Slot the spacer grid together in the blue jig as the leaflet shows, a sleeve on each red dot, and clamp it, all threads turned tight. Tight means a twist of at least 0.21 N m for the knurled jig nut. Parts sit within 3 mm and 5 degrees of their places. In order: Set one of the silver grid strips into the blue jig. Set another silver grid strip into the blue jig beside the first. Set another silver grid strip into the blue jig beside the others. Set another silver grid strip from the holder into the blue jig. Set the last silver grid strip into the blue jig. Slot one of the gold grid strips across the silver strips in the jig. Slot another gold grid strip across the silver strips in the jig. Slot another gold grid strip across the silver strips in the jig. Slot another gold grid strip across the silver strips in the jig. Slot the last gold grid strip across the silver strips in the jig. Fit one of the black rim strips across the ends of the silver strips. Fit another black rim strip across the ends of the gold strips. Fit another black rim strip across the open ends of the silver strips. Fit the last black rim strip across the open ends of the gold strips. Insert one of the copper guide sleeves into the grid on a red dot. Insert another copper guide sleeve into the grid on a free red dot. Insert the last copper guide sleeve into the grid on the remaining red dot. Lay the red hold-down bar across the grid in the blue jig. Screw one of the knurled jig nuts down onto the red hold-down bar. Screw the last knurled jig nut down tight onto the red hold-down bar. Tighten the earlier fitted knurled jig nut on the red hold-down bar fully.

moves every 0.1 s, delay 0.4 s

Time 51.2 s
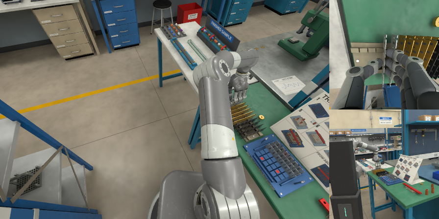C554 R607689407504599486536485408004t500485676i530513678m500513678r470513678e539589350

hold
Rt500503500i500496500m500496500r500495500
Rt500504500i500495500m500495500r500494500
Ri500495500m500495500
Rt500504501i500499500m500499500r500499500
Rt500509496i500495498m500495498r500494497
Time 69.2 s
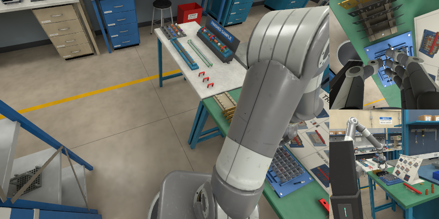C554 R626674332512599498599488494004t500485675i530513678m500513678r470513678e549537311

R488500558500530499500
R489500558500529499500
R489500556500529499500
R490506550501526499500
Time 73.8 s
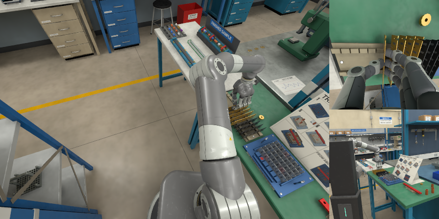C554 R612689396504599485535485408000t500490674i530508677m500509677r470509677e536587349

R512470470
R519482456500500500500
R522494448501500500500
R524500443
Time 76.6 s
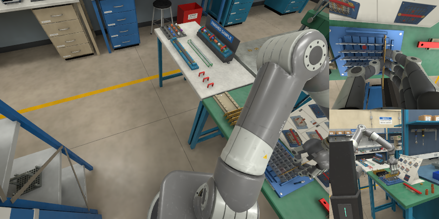C554 R653677299504599490536490407000t500490674i530508677m500509677r470509677e570553324

R500505500
R500505499
R500505499
R500505500
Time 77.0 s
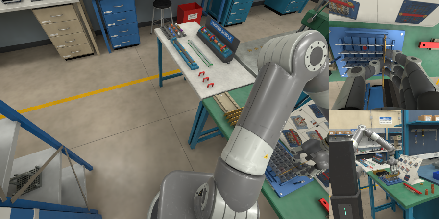C554 R653678300504600491535490407000t500490674i530508677m500509677r470509677e571554324

R499505501
R499505501
R500505500
R500505500
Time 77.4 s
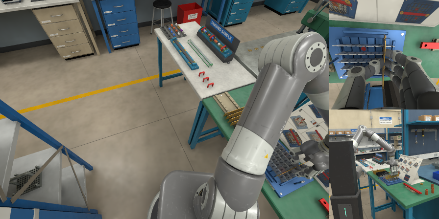C554 R653681299504600491535490407000t500490674i530508677m500509677r470509677e572555325

R500505500
R499505499
R499505500
R500505500
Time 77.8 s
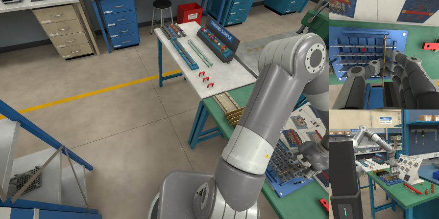C554 R653683300504600491535490407000t500490674i530508677m500509677r470509677e573556325

R500505500
R500505500
R500503500
hold
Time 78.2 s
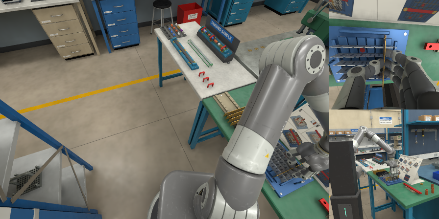C554 R653686299504600491535490407000t500490674i530508677m500509677r470509677e574557326

hold
hold
R500500500
Rt500522488m500486494
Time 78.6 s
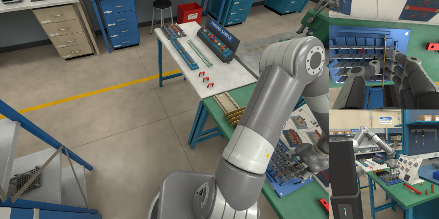C554 R652687299504600491535490407000t500490674i530508677m500509677r470509677e575558326

hold
hold
Rt500514493i500492496m500492496r500492496
Rt500502499i500499499m500499499r500499499
Rt500499500i500501500m500501500r500501500
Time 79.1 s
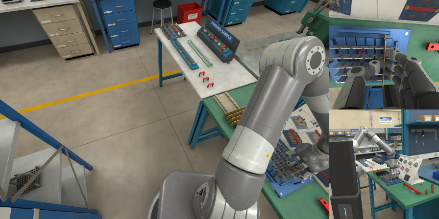C554 R652687299504600491535490407000t500490674i530508677m500509677r470509677e575558326

Rt500498500i500502500m500502500r500502500
R500496500i500501500m500501500r500501500
R501484500
R499473504
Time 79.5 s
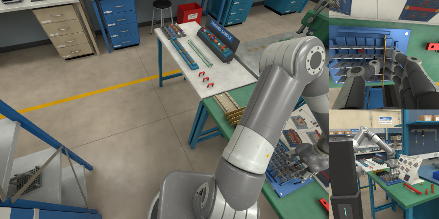C554 R652687299504600491535490407000t500489675i530509677m500509677r470510677e575558326

R493469515t500501500i500501500m500501500
R488473528499500500500t500499500i500502500r500501500
R483485542t500498501
R479496553499500500500m500501500
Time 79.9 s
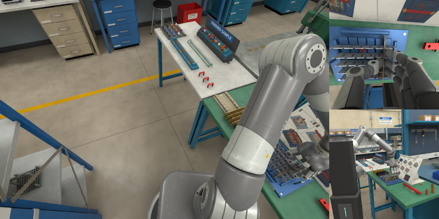C554 R652683299504600491535490407000t500487675i530511678m500511678r470511677e573556325

R476501557498500500500t500498501r500501501
R475501558
R475500559499500500500
R476500558
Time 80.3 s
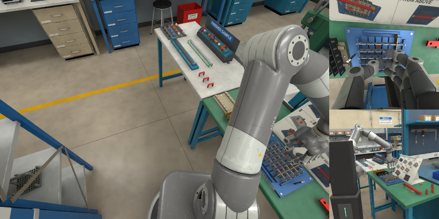C554 R646673314504599491535490407002t500487675i530512678m500512678r470512677e561552326

R475501558499499500500
R475501558
R476500558
R476500557500500500500
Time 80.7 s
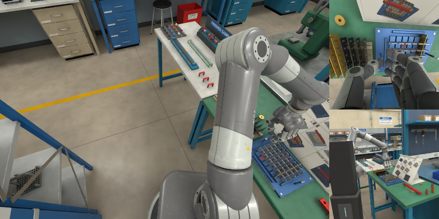C554 R635673340505599488535487407003t500486676i530512678m500512678r470513678e547557333

R476500557499500500500
R477504554e491524513
R482513544500500500500
R488519531
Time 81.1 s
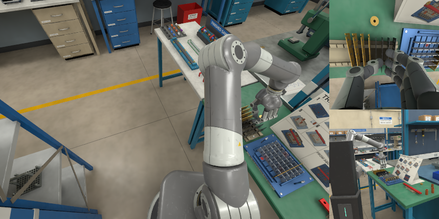C554 R624673366505599487535486408003t500485676i530512678m500512678r470513678e538564339

R494521516
R498518504
R500510500
R501503499
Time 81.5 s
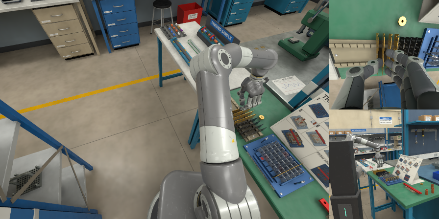C554 R615677387506599485535484408003t500485676i530512678m500512678r470513678e534575344

hold
hold
hold
hold
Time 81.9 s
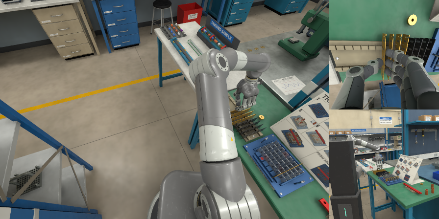C554 R614683390505599485535484408003t500485676i530512678m500512678r470513678e535580347

hold
R501506500
R501511500500500501500
R500512500
R500509500
R499507500
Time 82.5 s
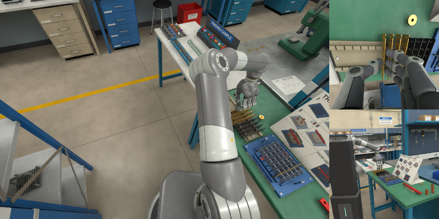C554 R614683390505599486535485408003t500485676i530512678m500512678r470513678e535580347

R499506501
R500506501
R500504501
R500502500
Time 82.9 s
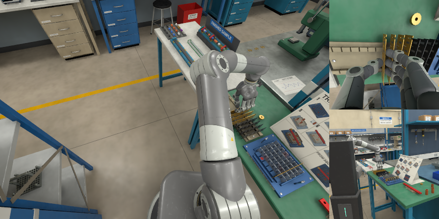C554 R614688390505599485535485408003t500485676i530512678m500512678r470513678e536582348

Ri500501501
Rm500501501
Rr500501500
Rt500504501i500497501m500497501r500496500
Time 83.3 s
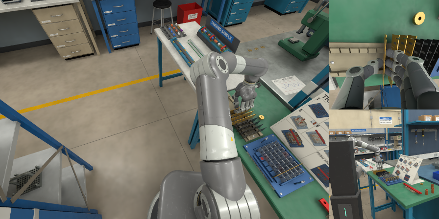C554 R614690391505599485535485408003t500485676i530512677m500512678r470513678e536584348

Rt500504500i500495500m500495500r500495500
Rt500505500i500495500m500495500r500495500
Rt500505498i500498499m500498499r500498499
Rt500515492i500493496m500493496r500493496
Rt500524486i500488493m500488493r500488493
Rt500525485i500486493m500486493r500486493
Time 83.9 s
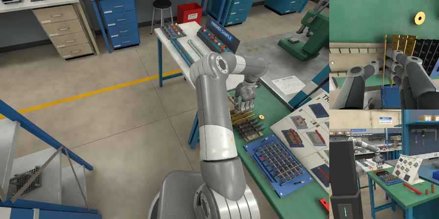C554 R614690391505599485535485408000t500487676i530510679m500510678r470511678e536584348

Rt500525486i500486494r500486494
hold
hold
R500495500
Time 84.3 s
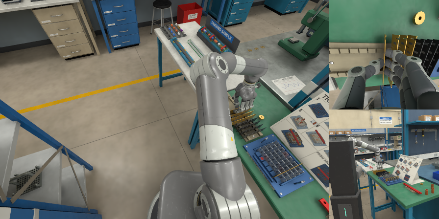C554 R614691390505599485535485408000t500490675i530509677m500509677r470509677e536584348

R500491500
R500485499
R500481499
R500475500
R501470498
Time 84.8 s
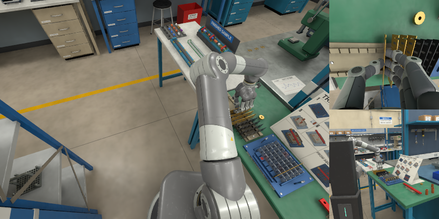C554 R614690390505599485535485408000t500490675i530509677m500509677r470509677e536584348

R505467489
R510468477
R515480464
R519493455500500501500
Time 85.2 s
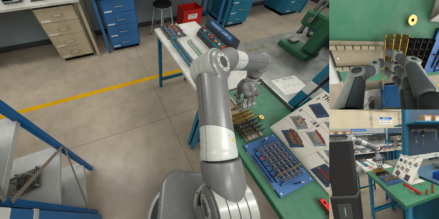C554 R614681390505599486535485408000t500490675i530509677m500509677r470509677e535579346

R521499450501500501500
R523499447e508484490
R523499446
R522500446500500500500
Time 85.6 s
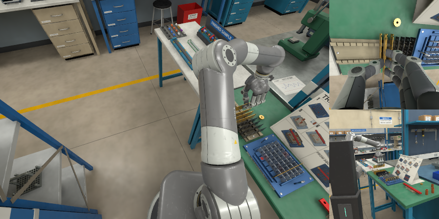C554 R618669381505599486535485408000t500490675i530509677m500509677r470509677e535569341

R522500446
R523499446500500500500
R523499447501500500500
R522500447
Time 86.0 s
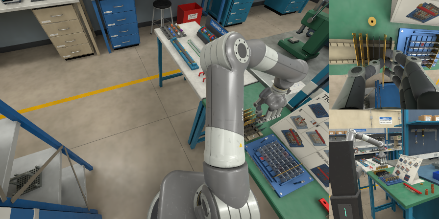C554 R628669357504599487536487407000t500490675i530509677m500509677r470509677e540561336

R522500446
R522500448
R519505456500500500500
R514512465
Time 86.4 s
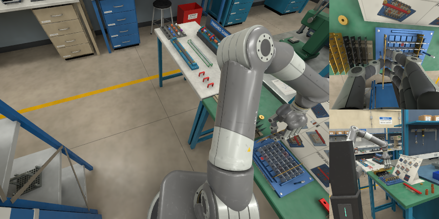C554 R638669333503599489536489407000t500490675i530509677m500509677r470509677e549554330

R508516479500500499500
R503516492
R500510498
R500504500
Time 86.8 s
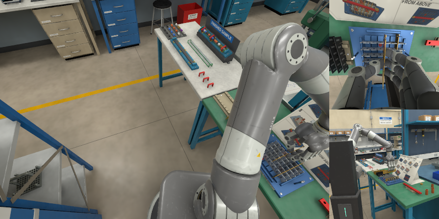C554 R647670311503599490536490407000t500490675i530509677m500509677r470509677e561551325

hold
hold
hold
R500501501501500500500
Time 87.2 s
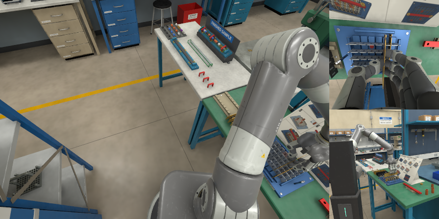C554 R650676305504599490536489407000t500490675i530509677m500509677r470509677e566552325

R500503500502501501500
R500504499502501501500
R500504500
R499505500
R499506500
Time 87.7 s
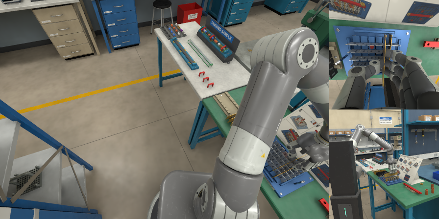C554 R650677305504599491536490407000t500490675i530509677m500509677r470509677e566553325

R500505500
R501505500
R500505500
R500505500
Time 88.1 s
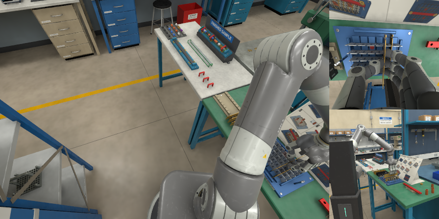C554 R650679305503600492535492407000t500490675i530509677m500509677r470509677e568553325

R500505500
R500505500
R500505500
R499505500
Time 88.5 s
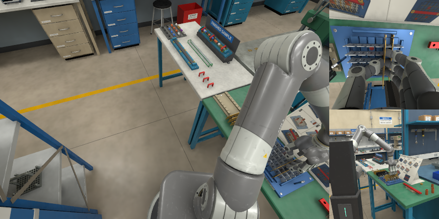C554 R650682305503600492535492407000t500490675i530509677m500509677r470509677e569554325

R500505500
R500505499
R500504500
R500504500
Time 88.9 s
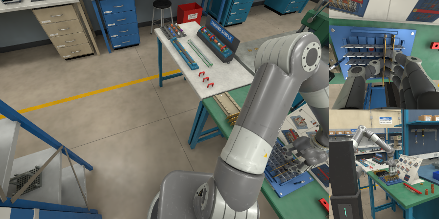C554 R650684305503600492535492407000t500490675i530508677m500509677r470509677e570555326

R500504500
R500504500
R500503500
hold
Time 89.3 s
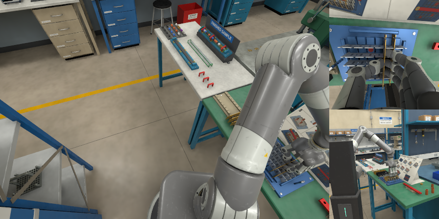C554 R650686305503600492535492407000t500490675i530509678m500509677r470509677e571556327

hold
hold
Rt500518491i500489495m500490496r500489495
Rt500506498i500496499m500496499r500496499
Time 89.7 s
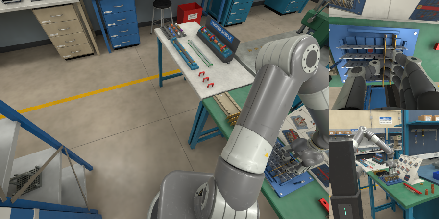C554 R650688305503600492535492407000t500490675i530508678m500509677r470509677e572557327

Rt500499500i500501500m500501500r500501500
Rt500498500i500502500m500502500r500502500
Rr500502500
hold
R500499500i500501500m500501500
R500488499t500500499
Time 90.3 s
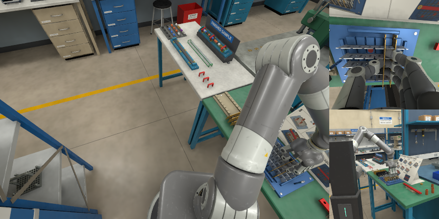C554 R650688305503600492535492407000t500488676i530509678m500510678r470510678e572557327

R499475501i500501500m500501500r500501500
R495468512i500501500
R490470525t500499500i500502500m500501500r500501500
R484481540499500500500t500498501
R479493551498500500500e467509517
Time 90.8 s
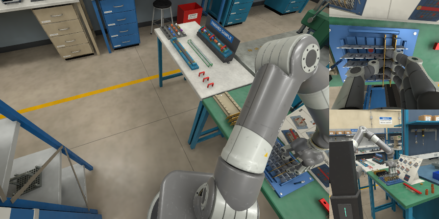C554 R650686305503600492535491407001t500487675i530511678m500511678r470511678e571556326

R476500557498500500500t500498501r500501500
R476501560498500500500m500501500
R475501559
R475501558499499499500
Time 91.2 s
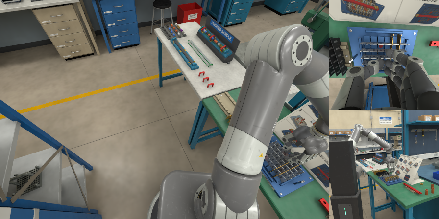C554 R645674316503600492535492407001t500487675i530512678m500512678r470512678e560551326

R476500559499499499500
R476500559499500500500
R476500558499500500500
R477502556499500500500
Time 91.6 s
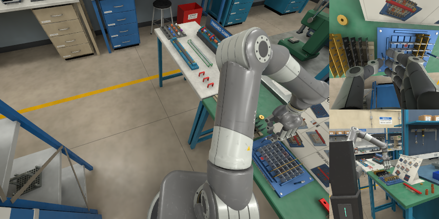C554 R635673341504599489535488407003t500486675i530513678m500513678r470513678e546558334

R480509548
R484517538500500500500
R491521522
R497520508
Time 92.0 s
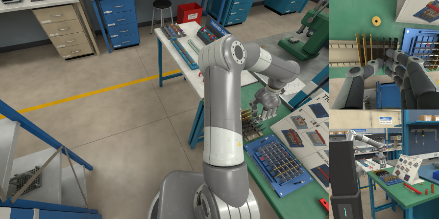C554 R623673368505599486535486408004t500486675i530513678m500513678r470513678e537566339

R501512501
R501504499
R500501499
hold
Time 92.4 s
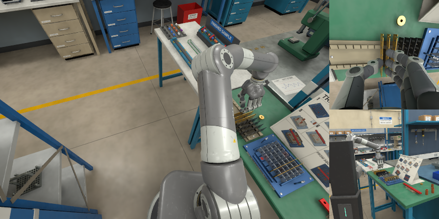C554 R616680384505599485535484408004t500486675i530513678m500513678r470513678e536576344

hold
R499506499
R499512499
R499512500
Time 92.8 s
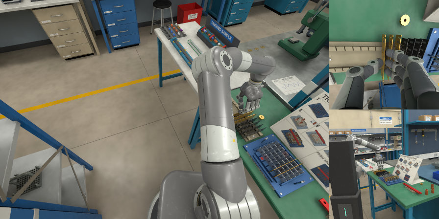C554 R616683385505599485535485408004t500486675i530513678m500513678r470513678e536577345

R500509500
R500507500
R500506501
R500505502
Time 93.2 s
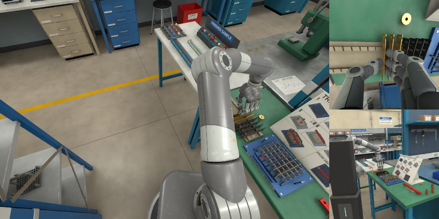C554 R616686384505599486535485408004t500486675i530513678m500513678r470513678e536578346

R499504501
hold
R500501499500500501500m500500501
Ri500501501
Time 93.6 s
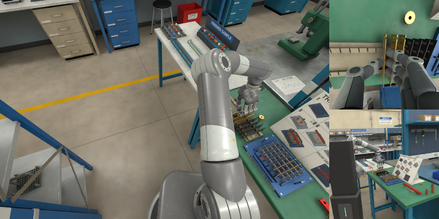C554 R616689385505599486535485408004t500486675i530513678m500513678r470513678e536580347

hold
Rt500503500i500497500m500496500r500497500
Rt500504500i500496500m500495500r500496500
Ri500495500m500495500r500496500
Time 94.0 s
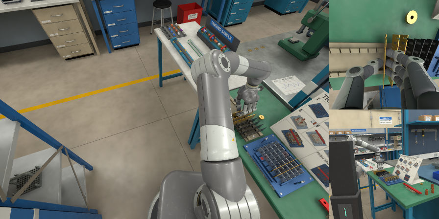C554 R616690385505599485535485408004t500486675i530512678m500513678r470513678e537581347

Rt500504500i500501500m500501499r500495500
Rt500508496i500496498m500495497r500496498
Rt500518491i500491496m500489495r500491496
Rt500525485i500485493m500484493r500486493
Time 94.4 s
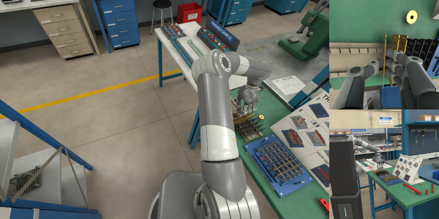C554 R616690385505599485535485408000t500487675i530510678m500510678r470511678e537581347

hold
Rt500524486m500485494
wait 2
R500496500
R500491500
